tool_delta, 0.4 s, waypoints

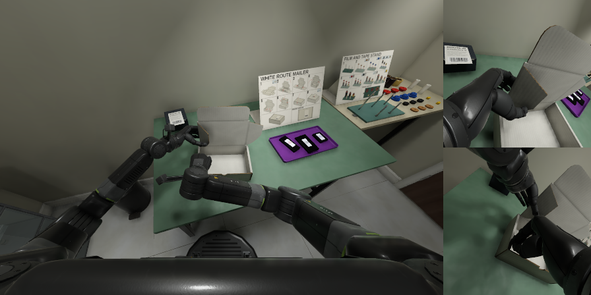R -97 554 316, -2 98 20, -2 -20 98, 0, tips 13 42 123, 22 49 125, 4 53 124, -13 51 121, -27 53 109. L -79 506 452, 86 50 9, 10 0 -99, 55, tips 15 -12 124, 21 -82 125, 4 -83 125, -12 -83 122, -28 -85 109. Base. Head 0 52. Camera 644, 0 79 62, 100 0 0

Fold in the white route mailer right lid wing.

R498495512503498500501t501503499i501503500m500500500r501501500l500500500 L477513461500487500501t500501500i500500500m500500500r500500500l500500500 E501500
